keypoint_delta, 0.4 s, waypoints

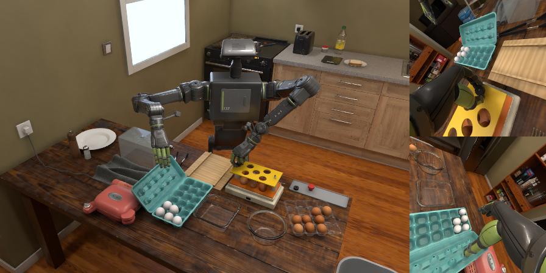R -178 854 1223, 1 100 0, 29 0 -96, 96, tips 15 -12 123, 21 106 124, 4 106 125, -13 107 122, -28 104 102. L 181 986 1361, -1 100 2, 93 0 38, 20, tips 14 -29 124, 24 -64 125, 7 -64 125, -10 -43 56, -22 -42 51. Base. Camera 1910, 0 52 86, 100 -1 0

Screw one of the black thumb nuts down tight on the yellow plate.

R500500500 L500500501487499494513500509t501485495i499509497m499508497r500500500l501501501 B500500500
